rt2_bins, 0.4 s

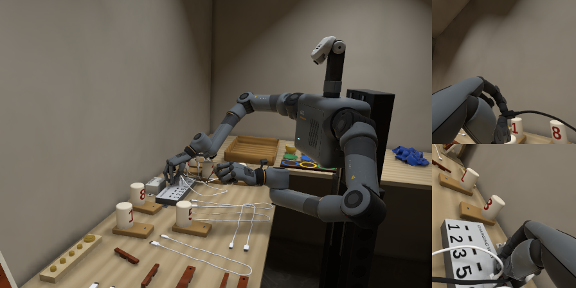R 649 -222 60, 23 6 -97, 93 28 24, 0, tips 17 41 123, 24 50 125, 6 58 125, -14 43 56. L 501 83 184, 80 -37 -47, -60 -42 -69, 0, tips 16 -35 107, 25 -54 109, 6 -44 64, -13 -42 57. Base. Camera 698 1164 607, -17 -95 -26, -99 17 3

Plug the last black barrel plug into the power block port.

0 128 128 124 128 128 128 255 128 129 127 128 128 128 128 126 127 128 128 128 128 128 128 128 128 128 255 128 128 128 128 128 128 128 128 128 128 128 128 128 128 128
